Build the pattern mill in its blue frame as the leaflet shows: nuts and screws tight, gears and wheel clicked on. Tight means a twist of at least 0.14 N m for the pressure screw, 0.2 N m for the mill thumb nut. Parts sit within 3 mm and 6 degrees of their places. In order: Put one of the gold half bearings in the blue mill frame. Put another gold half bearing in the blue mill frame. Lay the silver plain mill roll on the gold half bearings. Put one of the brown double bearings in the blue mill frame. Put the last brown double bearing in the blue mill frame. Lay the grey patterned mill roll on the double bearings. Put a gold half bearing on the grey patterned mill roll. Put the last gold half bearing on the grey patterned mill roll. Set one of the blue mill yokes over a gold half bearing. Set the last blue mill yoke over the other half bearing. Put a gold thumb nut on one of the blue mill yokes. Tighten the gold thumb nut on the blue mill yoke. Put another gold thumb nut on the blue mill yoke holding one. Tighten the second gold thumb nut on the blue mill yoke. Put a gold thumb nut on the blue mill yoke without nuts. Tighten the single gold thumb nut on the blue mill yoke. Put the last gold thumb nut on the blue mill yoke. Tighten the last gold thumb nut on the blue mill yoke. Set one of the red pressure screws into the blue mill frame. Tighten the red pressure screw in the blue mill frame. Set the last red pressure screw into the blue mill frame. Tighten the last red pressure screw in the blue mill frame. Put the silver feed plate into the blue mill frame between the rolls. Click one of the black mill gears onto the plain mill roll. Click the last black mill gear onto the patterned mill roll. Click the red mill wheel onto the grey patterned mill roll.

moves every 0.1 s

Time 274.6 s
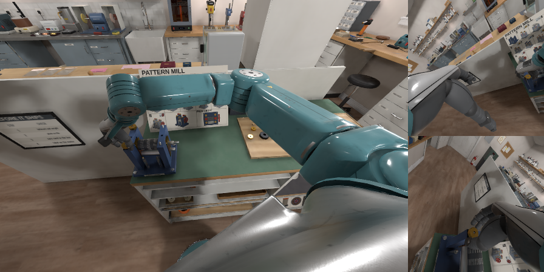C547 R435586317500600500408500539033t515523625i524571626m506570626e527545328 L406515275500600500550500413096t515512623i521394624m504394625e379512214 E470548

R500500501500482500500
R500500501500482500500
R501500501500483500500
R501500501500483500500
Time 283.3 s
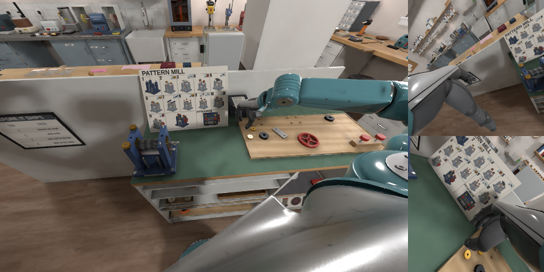C547 R544597355500600500460500592036t515521625i524572625m507572626e617537297 L406515275500600500550500413096t515512623i521394624m504394625e379513213 E470548

R523512508500506500500e506500491
R523521508e504502493
R526530510e505502493
R521531508
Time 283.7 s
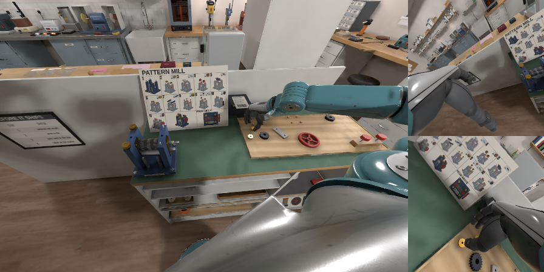C548 R554605359500600500465500594036t515521625i524572625m507572626e619537293 L406515275500600500550500413096t515512623i521394624m504394625e379512214 E470548

R511527504
R504519501
R501512500
R500505500
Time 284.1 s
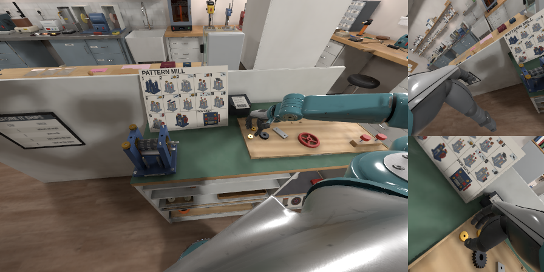C547 R557614360500600500465500594036t515521625i524572625m507572626e619538294 L406515275500600500550500413096t515512623i521394624m504394625e379512214 E470548

hold
hold
hold
hold
R500510500
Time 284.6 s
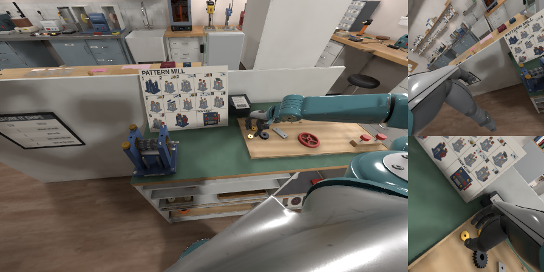C547 R557614360500600500465500594036t515521625i524572625m507572626e618538294 L406515275500600500550500413096t515512623i521394624m504394625e379512214 E470548

R500519500500501500500
R499522500
R499518501
R500513500
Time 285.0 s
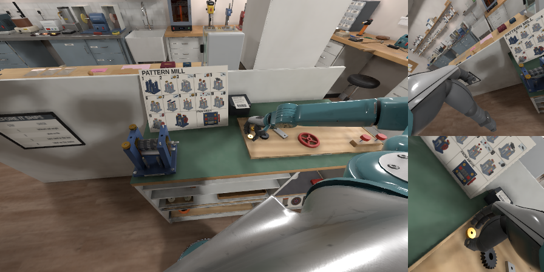C547 R557623360500600500465500594036t515521625i524572625m507572626e617540297 L406515275500600500550500413096t515512623i521394624m504394625e379513214 E470548

R500508500
R500504500
R500502500
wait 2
Rt500506500i500495500m500494500
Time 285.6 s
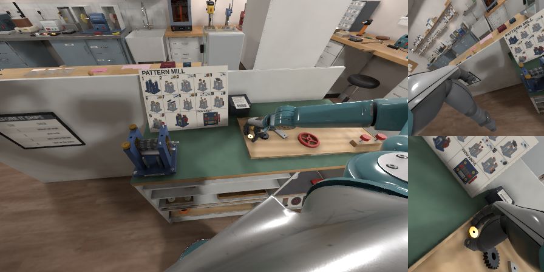C547 R557624360500600500465500594036t515521625i524572625m507572626e616541298 L406515275500600500550500413096t515512623i521394624m504394625e379513214 E470548

hold
Ri499495500m500494500
Rt500506500i499495500m500494500
Rt500506500i500495500m500494500
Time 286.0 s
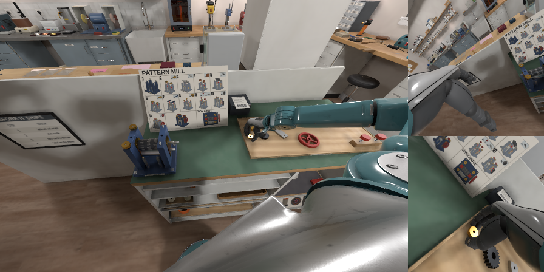C547 R557624360500600500465500594026t515525625i524566625m507565626e616540298 L406515275500600500550500413096t515512623i521394624m504394625e379513214 E470548

Rt500507500i500495500m500494500
Rt501509499i500495500m500499499
Rt501504499i500495500
Rt501507499i500499500m500497499
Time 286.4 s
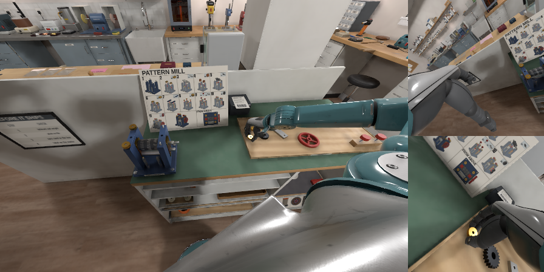C547 R557624360500600500465500594021t515526626i524561626m507563625e616540298 L406515275500600500550500413096t515512623i521394624m504394625e379513214 E470548

Rt501514496i499496498m500493498
Rt502522494i499493497m499491497
Rt502526492i498491497m499489496
hold
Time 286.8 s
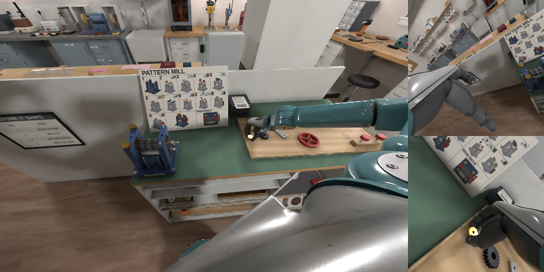C547 R557624360500600500466500594018t515528625i524560625m506561625e616540298 L406515275500600500550500413096t515512623i521394624m504394625e379513214 E470548

Ri498490497
hold
hold
R500492501
R500480501
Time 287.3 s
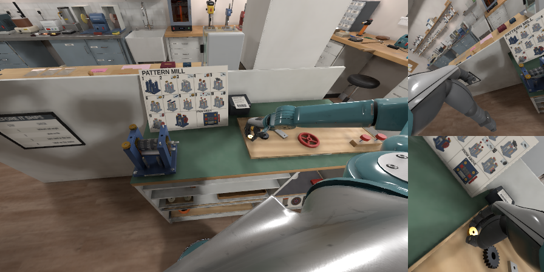C547 R557623360500600500466500594018t514529625i524561626m506561626e616540297 L406515275500600500550500413096t515512623i521394624m504394625e379512214 E470548

R498463500500499500500
R492451498500496500500
R478450496500487500500
R462455493500479500500
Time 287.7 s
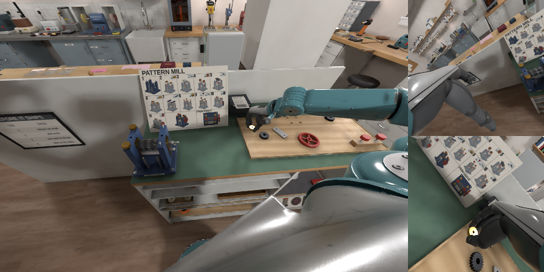C547 R553605359500600500458500591017t514529625i524561626m506561626e619537294 L406515275500600500550500413096t515512623i521394624m504394625e379512214 E470548

R449467491500474500500
R442477489500473500500
R438482489500474500500
R438483489500474500500
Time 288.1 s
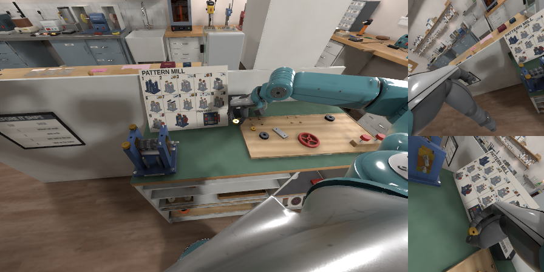C547 R530594355500600500428500569017t514529625i524561626m506561626e612540304 L406515275500600500550500413096t515512623i521394624m504394625e379512214 E470548

R438484488500474500500e465507537
R438484488500474501500e461504536
R438483488500474501500e455503535
R438484488499474500500e450503533
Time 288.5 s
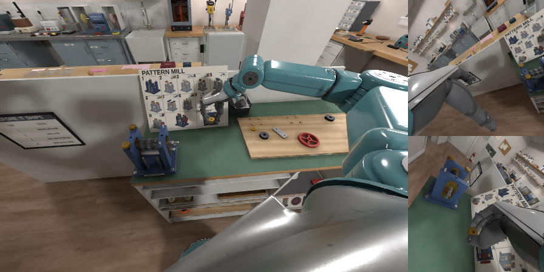C547 R504587350500600500407500537017t514529625i524561626m506561626e595543319 L406515275500600500550500413096t515512623i521394624m504394625e379512214 E470548

R438484489500474500500e445501530
R440486489500475501500e444500525
R448489490500479501500
R459493492500483500500
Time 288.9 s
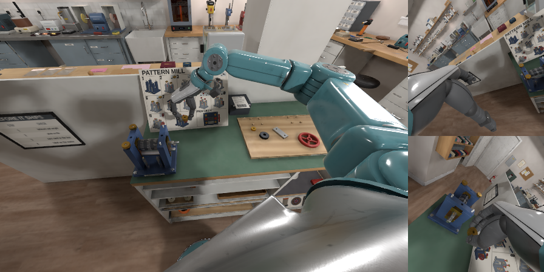C547 R479581345500600500400500502017t514529625i524561626m506561626e573543330 L406515275500600500550500413096t515512623i521394624m504394625e379512214 E470548

R472496494501488500500
R481498496501493501500
R484500497500496501500
R482501497t503523493i498489496m500489495
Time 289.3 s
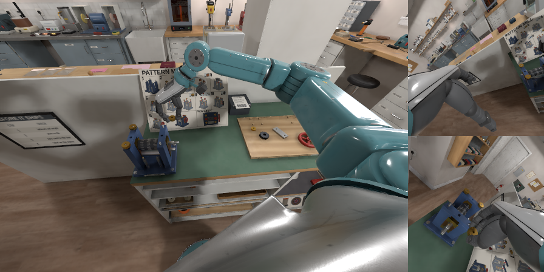C547 R469580343500600500401500489017t514529625i524561626m506561626e562543332 L406515275500600500550500413096t515512623i521394624m504394625e379512214 E470548

R480502496500499500500
R480503496
R485504497
R491504499
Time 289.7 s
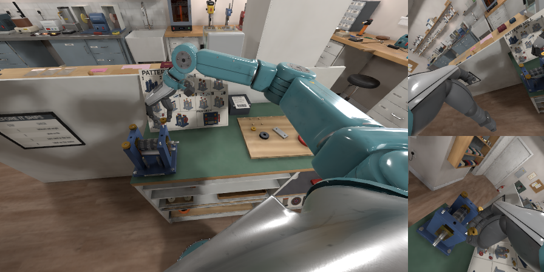C547 R462581341500600500401500488018t514528625i524560625m507561626e555544333 L406515275500600500550500413096t515512623i521394624m504394625e379512214 E470548

R497503500
hold
hold
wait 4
R499501500
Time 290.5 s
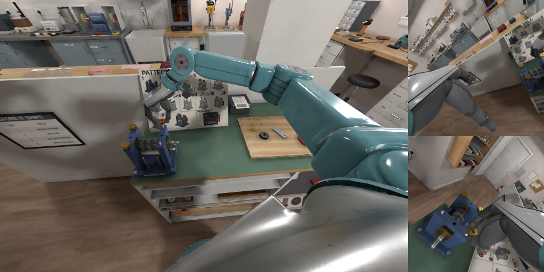C547 R461582341500600500401500488018t514528625i524560625m507561626e554544333 L406515275500600500550500413096t515512623i521394624m504394625e379512214 E470548

R498503499t504523493
R498504499
R499505499
R499505500
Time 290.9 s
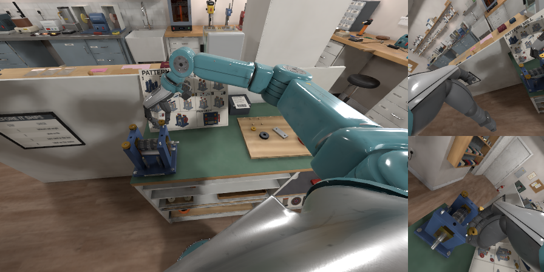C547 R460583341500600500401500488018t515528625i524560625m507561626e554545333 L406515275500600500550500413096t515512623i521394624m504394625e379512214 E470548

R500506500
R500506500
R500506500
R500504500
